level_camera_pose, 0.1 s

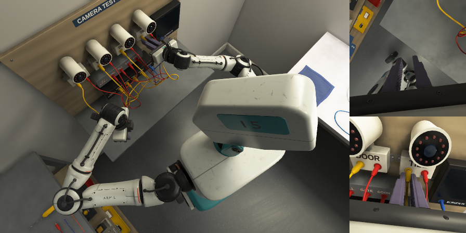R -113 755 669, -66 32 68, 72 0 70, 13. L -179 854 223, 0 100 0, 1 0 100, 26. Base. Camera 1038, 4 94 34, 100 -4 0
R472689417434532568572500570013 L455713306500600500501500600026 B500500500

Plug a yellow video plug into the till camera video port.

R471689418434532568572500570000 L455714306500600500501500600025
